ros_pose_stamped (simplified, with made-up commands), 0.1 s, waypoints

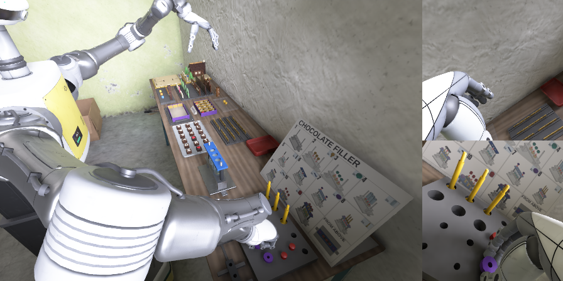R 592 -430 43, 0 0 -100, 100 -3 0, 18, tips 16 32 134, 25 67 135, 6 66 135, -11 43 68. L 656 249 472, 0 0 -100, -100 0 0, 104, tips 9 10 133, 25 -112 135, 6 -113 135, -11 -113 131. Base. Camera 371 -698 697, 24 76 -60, 94 -33 -4
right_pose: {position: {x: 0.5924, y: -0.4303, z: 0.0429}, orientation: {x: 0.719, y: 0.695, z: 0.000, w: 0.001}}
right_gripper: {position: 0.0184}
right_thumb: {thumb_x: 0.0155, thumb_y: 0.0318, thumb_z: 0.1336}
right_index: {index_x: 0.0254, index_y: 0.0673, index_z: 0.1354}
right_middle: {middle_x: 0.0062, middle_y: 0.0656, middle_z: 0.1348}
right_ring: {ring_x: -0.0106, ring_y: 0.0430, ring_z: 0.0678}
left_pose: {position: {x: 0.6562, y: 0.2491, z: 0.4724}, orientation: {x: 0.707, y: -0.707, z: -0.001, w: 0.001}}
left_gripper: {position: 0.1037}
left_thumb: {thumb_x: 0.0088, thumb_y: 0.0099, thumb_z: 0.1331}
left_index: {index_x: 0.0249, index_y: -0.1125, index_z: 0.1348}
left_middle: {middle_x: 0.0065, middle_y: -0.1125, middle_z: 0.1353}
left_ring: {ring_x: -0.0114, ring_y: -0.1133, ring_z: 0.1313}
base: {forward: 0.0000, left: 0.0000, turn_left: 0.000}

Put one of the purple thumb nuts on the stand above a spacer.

right_pose: {position: {x: 0.5910, y: -0.4061, z: 0.0700}, orientation: {x: 0.716, y: 0.698, z: 0.001, w: 0.002}}
right_gripper: {position: 0.0041}
right_thumb: {thumb_x: 0.0171, thumb_y: 0.0517, thumb_z: 0.1274}
right_index: {index_x: 0.0237, index_y: 0.0566, index_z: 0.1320}
right_middle: {middle_x: 0.0063, middle_y: 0.0566, middle_z: 0.1308}
right_ring: {ring_x: -0.0106, ring_y: 0.0435, ring_z: 0.0637}
left_pose: {position: {x: 0.6560, y: 0.2496, z: 0.4725}, orientation: {x: 0.707, y: -0.707, z: -0.001, w: 0.000}}
